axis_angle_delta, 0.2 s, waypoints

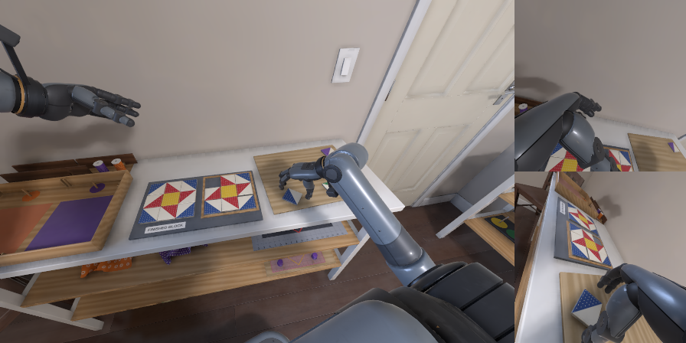R 466 -320 50, 12 -4 -99, 80 60 7, 75, tips 17 1 124, 28 91 124, 6 92 124, -13 40 66. L 607 78 338, -7 -81 -58, -99 -3 17, 96, tips 17 13 122, 29 -106 124, 6 -107 125, -18 -107 121. Camera 126 -32 530, 68 -29 -68, -39 -92 0

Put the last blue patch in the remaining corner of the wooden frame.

right position: 0.3 0.2 -1.3; rotation: 0.29 0.96 0.00 4.2; gripper: 6.6; thumb: 0.0 0.5 0.0; index: -0.1 -0.6 0.0; middle: 0.0 -0.5 0.0; ring: 0.0 0.0 0.0
left position: 0.0 0.0 0.0
